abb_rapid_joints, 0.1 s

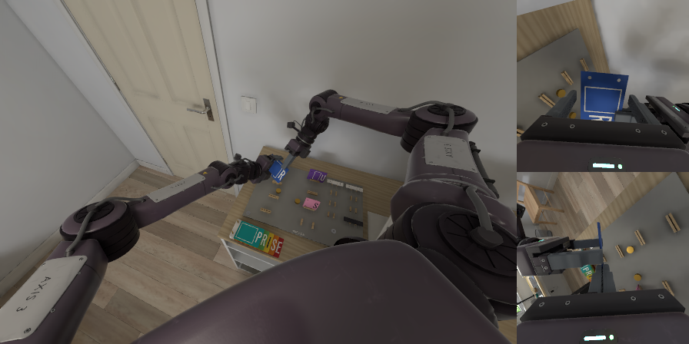R joints 83 64 -97 75 -71 34 89, 494 -338 204, -5 56 -83, 23 -80 -55, 1. L joints 69 -6 -102 59 -15 -1 -22, 524 -303 181, 23 -80 -55, 5 -56 83, 97. Torso joints 899. Base. Head -26 52. Camera 126 -38 753, 56 -27 -79, -44 -90 0
T_ROB_R: MoveAbsJ [82.5,63.8,-97.4,75.1,-71.2,33.9,88.6], vmax, fine, tool0;
T_ROB_R: g_MoveTo 1.1;
T_ROB_L: MoveAbsJ [68.5,-6.1,-102.2,59.4,-15.0,-0.8,-22.1], vmax, fine, tool0;
T_ROB_L: g_MoveTo 96.5;
Set_torso [898.9];
Set_base [0.0,0.0,0.0];
Set_head [-25.8,51.5];

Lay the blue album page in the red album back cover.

T_ROB_R: MoveAbsJ [82.5,64.3,-97.2,75.5,-71.1,33.8,88.7], vmax, fine, tool0;
T_ROB_R: g_MoveTo 0.0;
T_ROB_L: MoveAbsJ [68.4,-6.0,-102.2,59.6,-14.9,-1.0,-22.2], vmax, fine, tool0;
